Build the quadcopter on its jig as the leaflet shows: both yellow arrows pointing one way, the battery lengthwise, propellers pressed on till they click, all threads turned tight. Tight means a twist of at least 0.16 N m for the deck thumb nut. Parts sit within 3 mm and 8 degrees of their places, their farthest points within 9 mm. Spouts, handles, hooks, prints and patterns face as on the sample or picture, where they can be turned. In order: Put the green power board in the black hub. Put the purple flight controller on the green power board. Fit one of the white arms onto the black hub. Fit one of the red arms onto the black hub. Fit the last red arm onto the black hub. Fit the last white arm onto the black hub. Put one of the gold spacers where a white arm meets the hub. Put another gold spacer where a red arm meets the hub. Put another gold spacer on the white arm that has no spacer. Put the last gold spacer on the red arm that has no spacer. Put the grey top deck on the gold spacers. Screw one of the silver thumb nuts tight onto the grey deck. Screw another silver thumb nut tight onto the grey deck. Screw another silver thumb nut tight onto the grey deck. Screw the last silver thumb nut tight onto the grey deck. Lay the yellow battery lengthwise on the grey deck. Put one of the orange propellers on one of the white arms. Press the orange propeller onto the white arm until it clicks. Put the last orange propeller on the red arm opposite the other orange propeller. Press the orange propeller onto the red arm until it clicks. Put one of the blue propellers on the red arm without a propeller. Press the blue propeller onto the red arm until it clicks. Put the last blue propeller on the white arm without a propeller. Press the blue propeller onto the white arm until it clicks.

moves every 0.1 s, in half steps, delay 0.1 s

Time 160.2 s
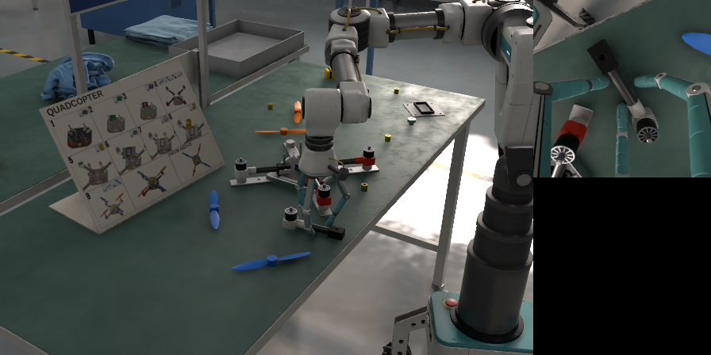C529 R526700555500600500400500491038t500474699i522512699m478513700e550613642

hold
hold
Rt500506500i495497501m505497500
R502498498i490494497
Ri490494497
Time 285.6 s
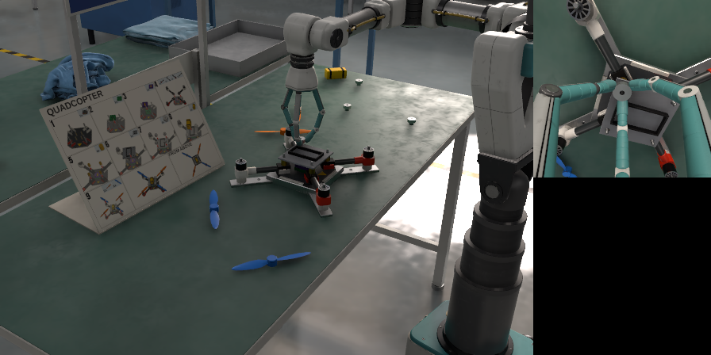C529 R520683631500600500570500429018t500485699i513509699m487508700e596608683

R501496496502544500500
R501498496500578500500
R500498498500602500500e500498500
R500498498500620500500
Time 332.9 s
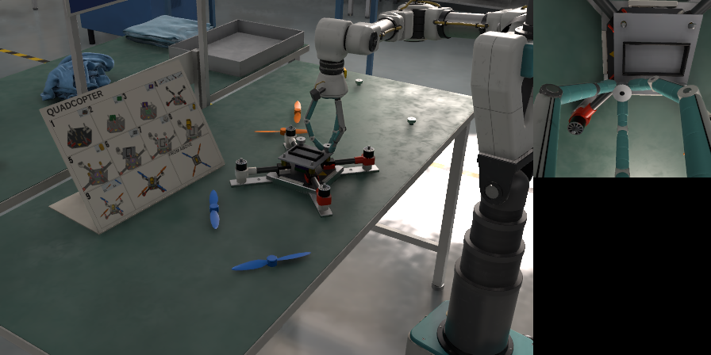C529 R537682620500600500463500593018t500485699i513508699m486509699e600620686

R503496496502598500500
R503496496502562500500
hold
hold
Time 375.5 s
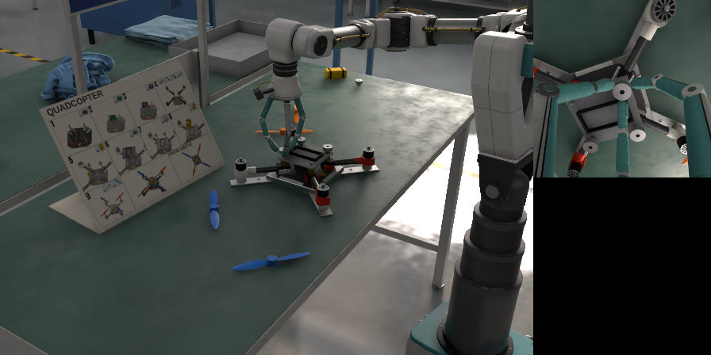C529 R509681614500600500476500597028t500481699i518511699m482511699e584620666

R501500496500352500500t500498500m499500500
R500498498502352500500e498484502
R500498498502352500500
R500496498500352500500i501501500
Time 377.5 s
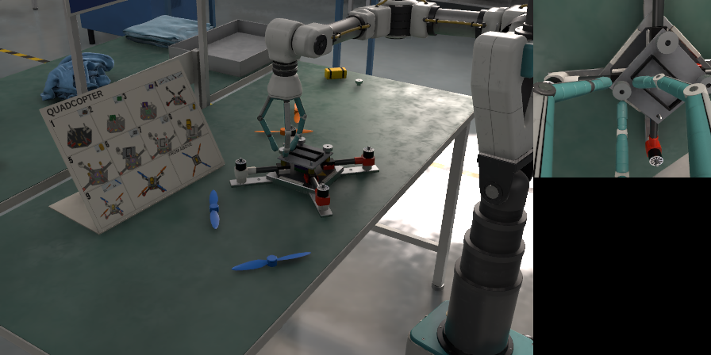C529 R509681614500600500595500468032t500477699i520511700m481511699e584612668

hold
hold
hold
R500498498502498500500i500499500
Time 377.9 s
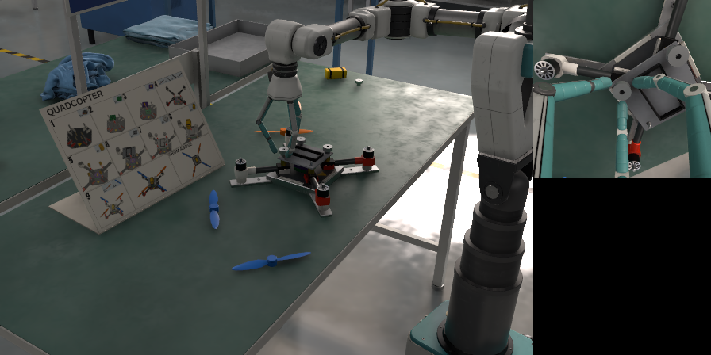C529 R509682614500600500599500486032t500477699i519512699m481511699e584612668

hold
hold
hold
R500500498500502500500t500504500i496498500m504498500
R500500498500508500500
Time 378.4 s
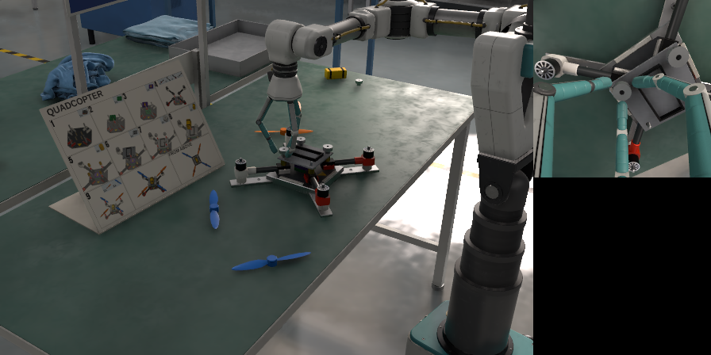C529 R509682614500600500599500487032t500477699i520511699m481511699e584612668

R500498498500528500500t500504500i496498500m504498500
R500498498500552500500t500504500i496498500m504498500e500498500
R500498498500588500500t500504500i496498500m504498500
R500498498500616500500t500500501i499500500m500499500
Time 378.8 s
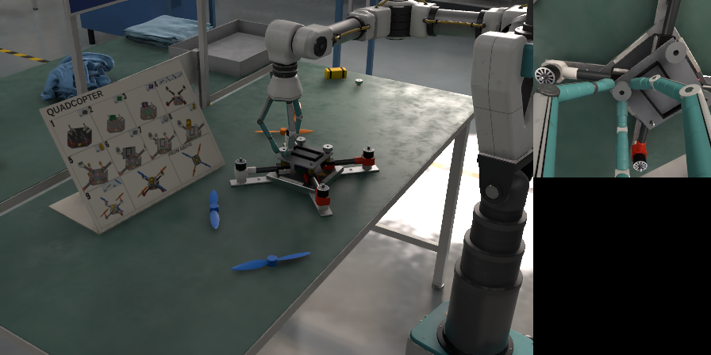C529 R509682614500600500597500475022t500483699i515508700m485509700e584612668

R500498498500636500500t500505498i493496497m506495497
R500500498500644500500t500510496i486493495m513491495e500506500
R500498498500648500500t500514495i482490493m517489493
R500498498500648500500
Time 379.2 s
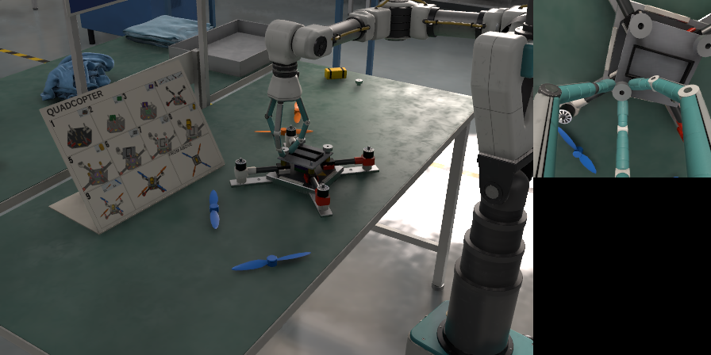C529 R509682614500600500557500418019t500484699i514508699m486509699e584613668

R500498498500648500500t500512496i484490493m516488493
R500498498500648500500e500506498
R500498498500648500500
R500498498500648500500
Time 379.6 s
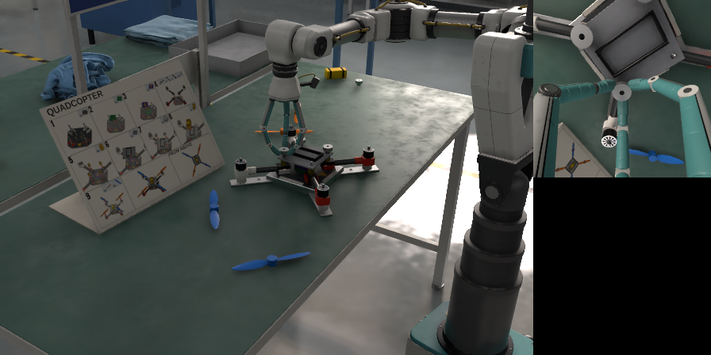C529 R509682614500600500477500403018t500484699i513508699m487509699e584614668

R500498498500646500500
R500498498500646500500e498510498
R500496498500648500500
R502496498500648500500
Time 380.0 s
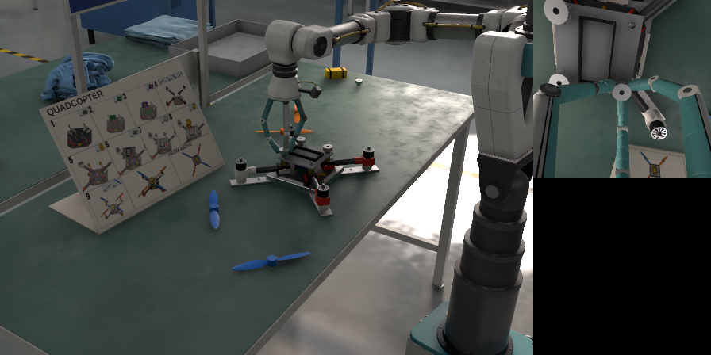C529 R509682614500600500412500452018t500484699i513507699m487509699e584616667

R502498498500648500500
R500498498500648500500e500510498
R500498498500648500500
R500496498500648500500m515488494
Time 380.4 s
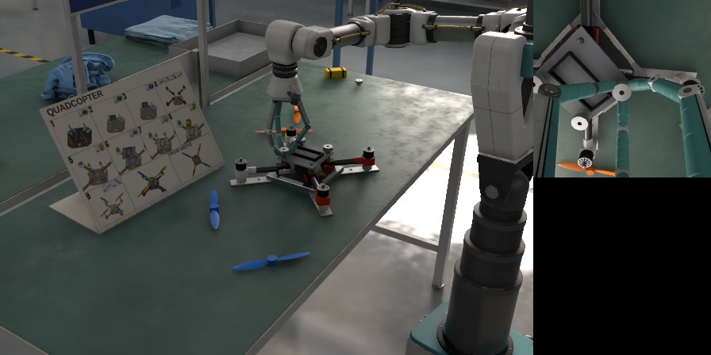C529 R509682614500600500406500534018t500484699i513507699m487509699e584618667

R500496498500646500500
R501496496500646500500e501516496
R501498496500648500500
R503496496500644500500
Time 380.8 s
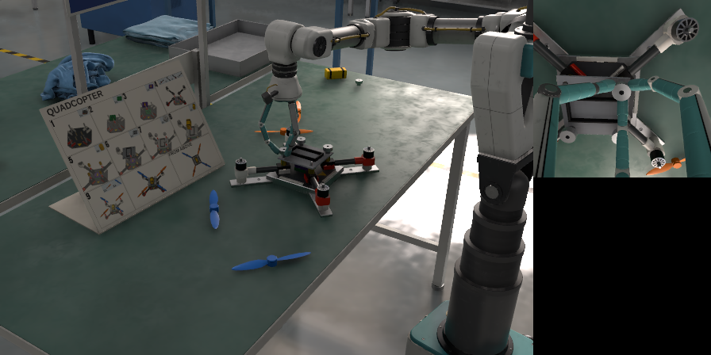C529 R509682614500600500462500593018t500484699i513507699m487508699e584620666

R500496498500624500500
R500496498500598500500e500510498
R500496498500562500500
hold
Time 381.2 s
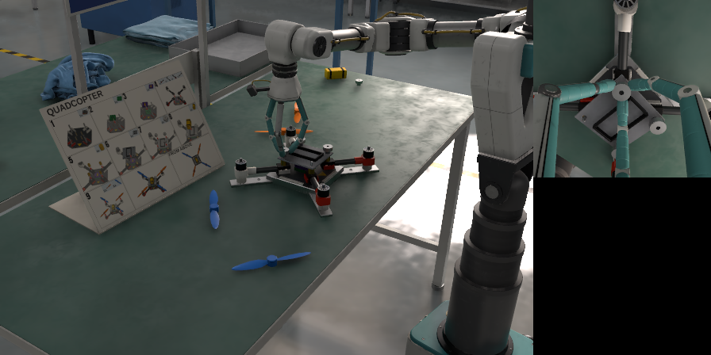C529 R509682614500600500534500594018t500484699i513507699m487508699e584623666

Ri485491494m515487493
hold
hold
hold
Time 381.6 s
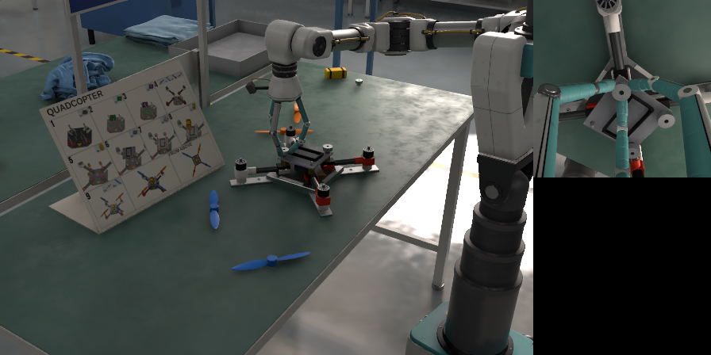C529 R509682614500600500546500589018t500484699i513508699m486508699e584623666

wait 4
R501494496502498500500t500506498i493495497m508494497
R501494496502492500500t500501500i500500501m500500501
R501492496500474500500t500499500i501501500m499500500
R503492496500448500500t500499500i501501500m499501500
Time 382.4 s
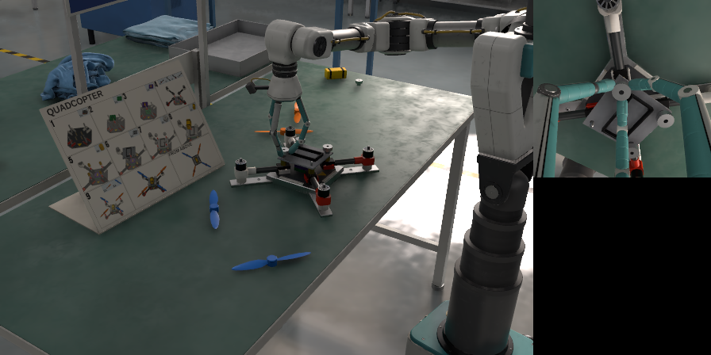C529 R509682614500600500544500590021t500483699i514508700m485509700e584623666

R502494498500412500500t500498500i501500499m499501499
R502496498500382500500t500497499i502500499m498501499
R500498498500364500500t500497500i502501500m497501500e499480504
R501498496500356500500i502501500m497501500
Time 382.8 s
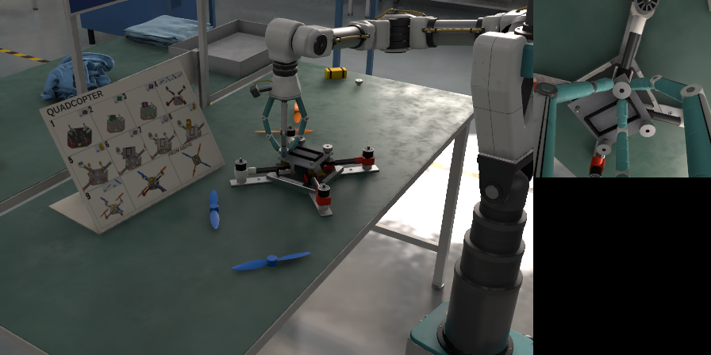C529 R509681614500600500495500600026t500480699i516509699m484510699e584621666

R501498496500354500500i502501500m498501500
R500498498500352500500m499501500
R500498498500352500500e501484504
R500498498500352500500
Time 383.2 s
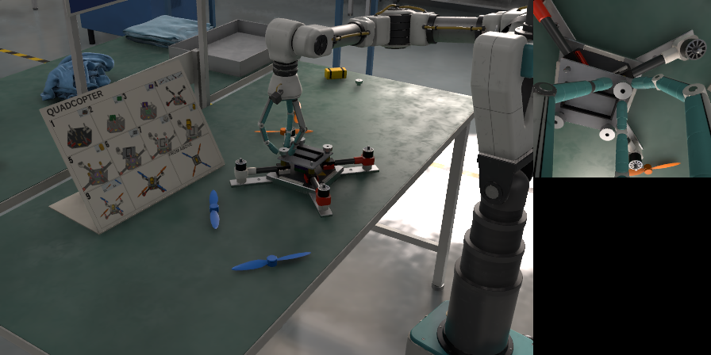C529 R509681614500600500423500564030t500478699i518511699m481511699e584619667

R500498498500352500500
R500498498500352500500t500499500
R500498498500352500500
R500498498500354500500i501501500e500486502
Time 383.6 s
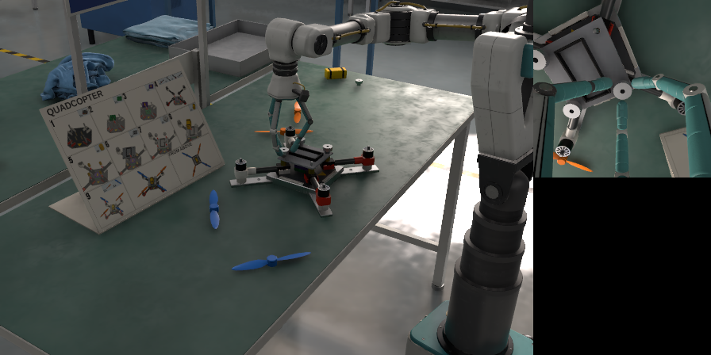C529 R509681614500600500401500485031t500478699i519511699m481511699e584616667

R500498498500354500500
R500498498502352500500
R500498498502352500500
R501498496500352500500e500490500
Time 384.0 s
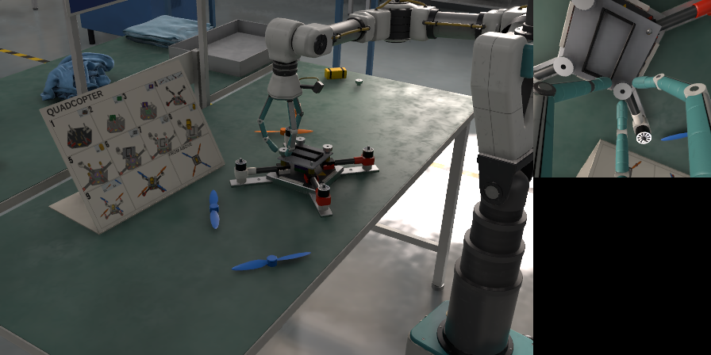C529 R509681614500600500445500416032t500477699i519511699m481511699e584614667

R501498496500352500500
R500498498500352500500
R500500498500352500500
R500498498500352500500e500492500
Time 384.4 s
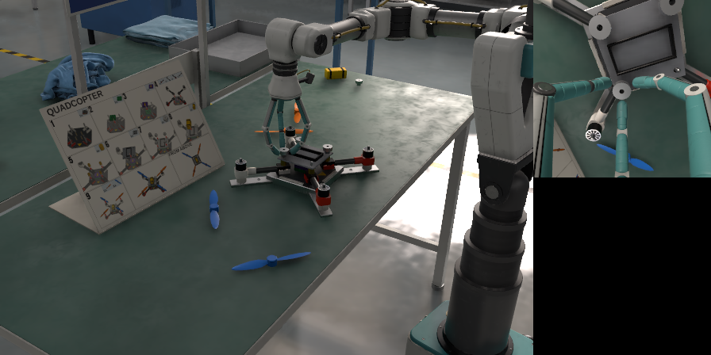C529 R509681614500600500526500403032t500477699i519511699m481511699e584613668

R500498498500352500500
R500498498502356500500
R500502498502376502500
R500504498500402502500
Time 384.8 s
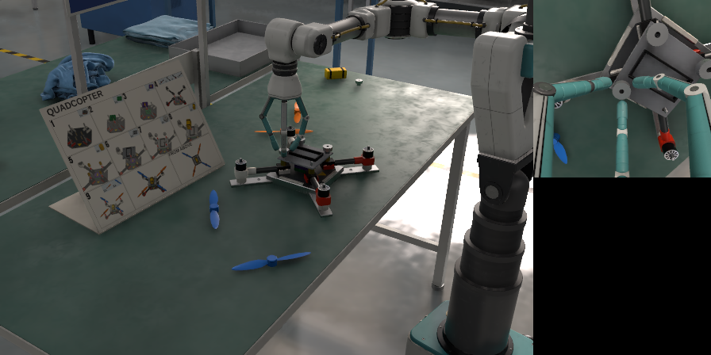C529 R509681614500600500589500454032t500477699i519511699m481511699e584612667

R502504498500440500500
R502500498500470500500
hold
R501498496
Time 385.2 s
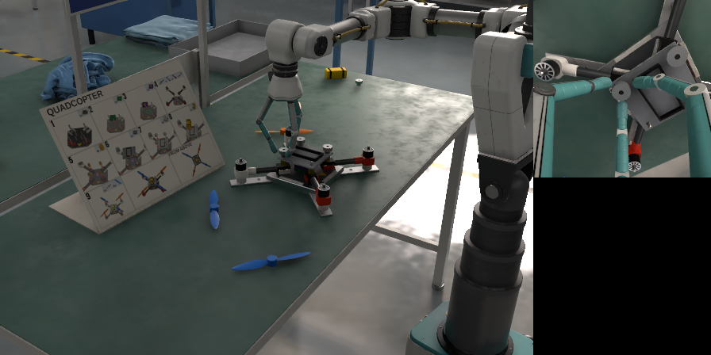C529 R509682614500600500599500487032t500477699i519511699m481511699e584612668

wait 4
R500500498
hold
hold
R500500498500502500500t500504500i497498500m504498500
R500500498500508500500
R500498498500526500500t500504500i497498500m504498500e500496500
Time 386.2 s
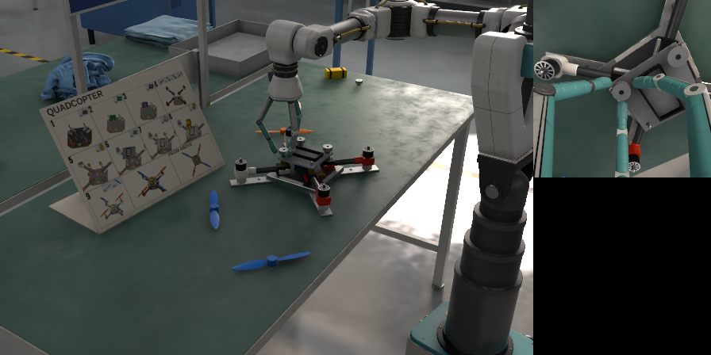C529 R509682614500600500599500488030t500479699i519511699m482510699e584612668

R501498496500552500500t500504500i502501500m504498500
R501498496500588500500t500504500m504498500
R500500498500616500500t500501500i499500500m501499500
R500500498500636500500t500505498i492495498m505495497e498506498
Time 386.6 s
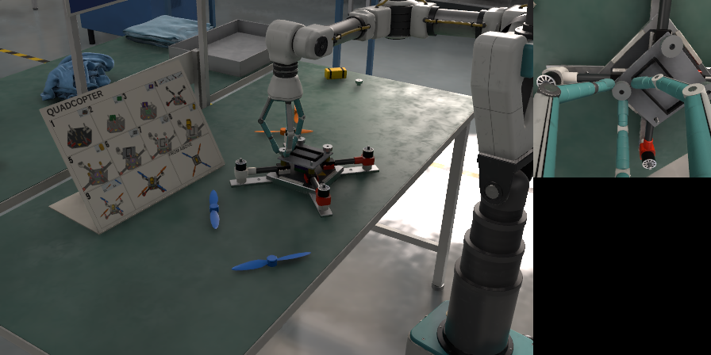C529 R509682614500600500593500463024t500483700i519511699m487509700e584612668

R500500498500644500500t500509496i486492496m510492495
R500498498500646500500t500512496i485491495m514490494
R502498498500648500500t500513496i486492495m514489494
R502498498500648500500e498506498
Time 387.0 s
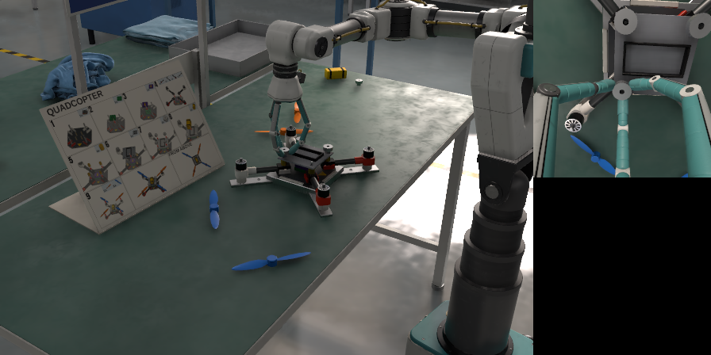C529 R509682614499600500540500408018t500484699i514508698m488508699e584613668

R502498498500648500500
R500496498500648500500i487491495m514489494
R503496496498648500500
R503496496498648500500e498510498
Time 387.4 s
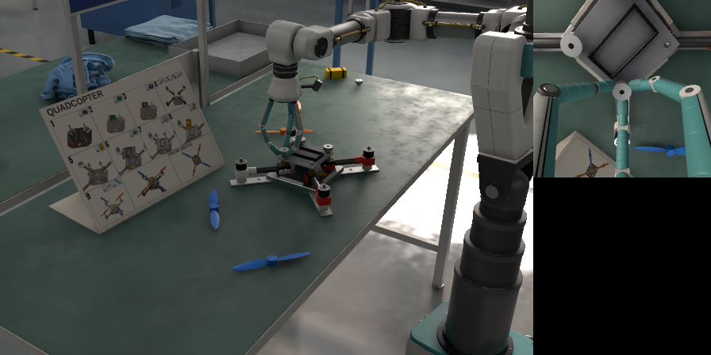C529 R509682614499600500458500409018t500484699i513509698m488508699e584615667

R503498496498646500500
R501498496500646500500
R501496496500648500500m513488494
R501496496500648500500e499510496
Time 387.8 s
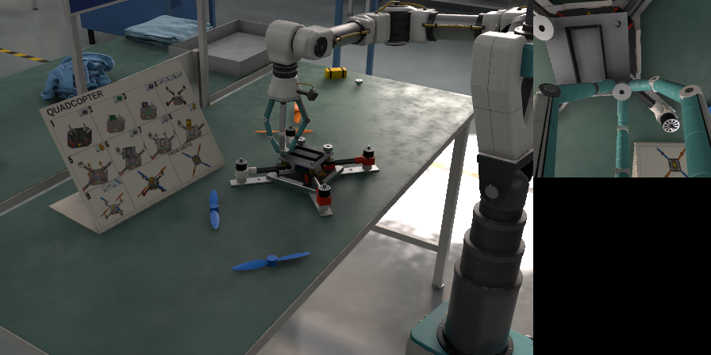C529 R509682614500600500404500471018t500484699i513508698m488508699e584617667

R501496496500648500500
R503496496500648500500
R501496496500648500500
R501496496500648500500e502516498
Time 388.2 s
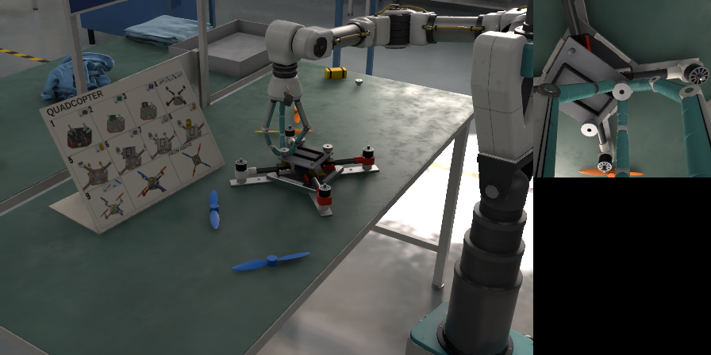C529 R509682614500600500415500552018t500484699i513508698m488508699e584619667

R501496496500646500500
R501496496500646500500i488490495m513487494
R501496496500644500500
R499496496500624500500e501514496
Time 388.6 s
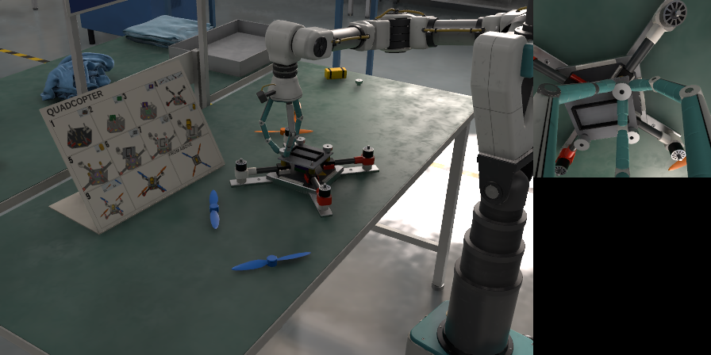C529 R509682614500600500481500598018t500484699i513508698m488508699e584622666

R499496496500598500500
R499496496500562500500
hold
hold
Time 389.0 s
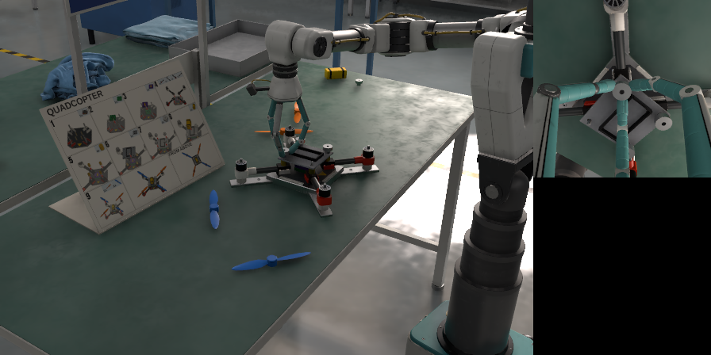C529 R509682614500600500541500591018t500484699i513508698m488508699e584624665

hold
hold
R498496498502496502500t500509497i491492496m510490496
R498496498502492502500t500503499i497497499m503497499
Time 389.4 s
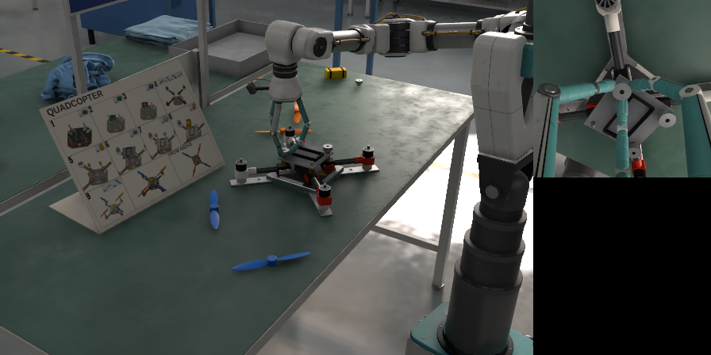C529 R509682614500600500546500589018t500484699i513508698m488508699e584624665

R499494496500472500500t500499500i501500500m499500500
R501492496500448500500t500499500i501501500m499500500
R501494496500412500500t500498500i502500500m499501500
R501494496500382500500t500498500i502500500m499501500e501480506
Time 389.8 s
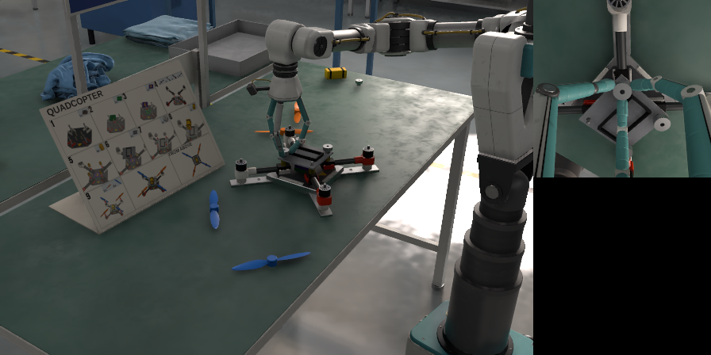C529 R509682614500600500529500596023t500482699i515511699m485509699e584624665

R500498498500362500500t500498500m499501499
R500498498502356500500
R500500498500354500500
R500498498500352500500m499501500e501482504
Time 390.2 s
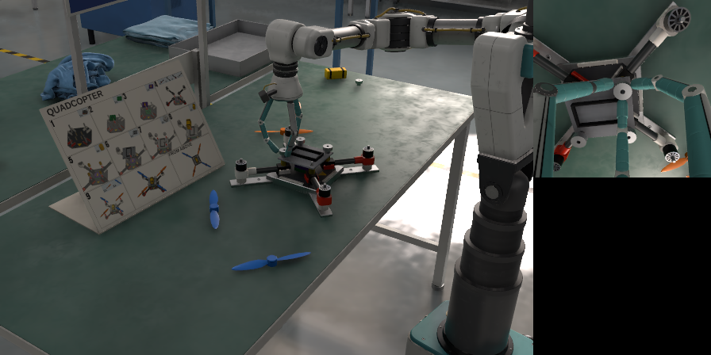C529 R509682614500600500455500589026t500480699i517510699m484510699e584621666

R500498498500352500500t500499500i501500500m497501501
R500498498500352500500t500498501i502501501
R501498496500352500500
R500498498500352500500e500484502
